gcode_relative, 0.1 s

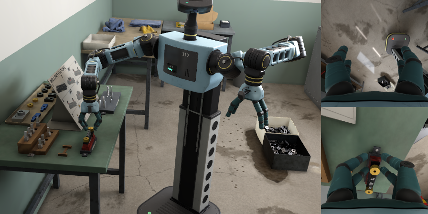R 476 -230 72, 0 0 -100, -77 64 0, 26, tips 19 -21 131, 19 21 131, -19 22 131, -19 -21 131. L 329 472 318, 0 0 -100, 0 -100 0, 112, tips 19 66 131, 19 -66 131, -19 -66 131, -19 66 131. Base. Camera 1428 949 867, -71 -57 -41, -64 76 5

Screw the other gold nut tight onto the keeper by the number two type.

T1 G91 G1 X2.7 Y-0.1 Z-0.5 A-0.1 B0.1 C8.7 S16.9
